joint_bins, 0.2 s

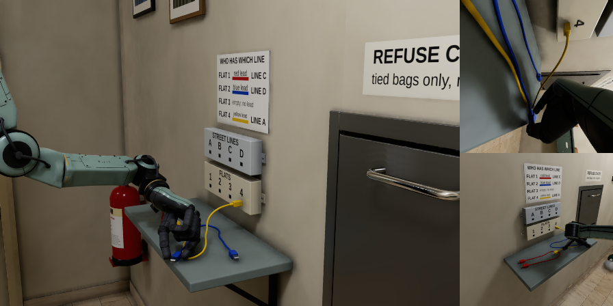R joints -30 9 72 -61 -91 44, 519 18 18, -23 -71 -67, 91 -39 10, 12, tips 20 34 149, 21 78 150, 8 52 90, -13 49 80. Torso joints 806. Camera 428 -977 434, 21 96 -18, 98 -22 0

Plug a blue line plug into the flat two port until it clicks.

126 131 124 128 127 130 27 128 128 128 128 128 128 128 128 128 128 128 128 128
